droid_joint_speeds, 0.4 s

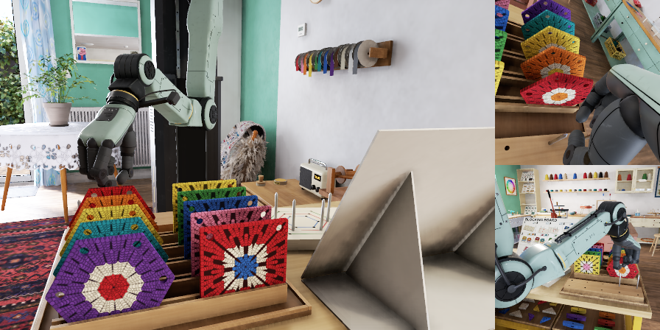R joints 47 3 112 2 -79 -3, 446 -348 113, 0 0 -100, 73 -68 0, 4, tips 22 39 129, 24 74 131, 8 52 89, -13 48 80. Torso joints 701. Camera 1164 -453 304, -85 48 -20, 49 87 2

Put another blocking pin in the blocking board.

[0.00, -0.03, -0.07, 0.00, 0.10, 0.00, 0.96, 0.000, 0.000, 0.000, 0.000, 0.000, 0.000, 0.000, 0.000, 0.000, 0.000, 0.000, 0.000, 0.000]
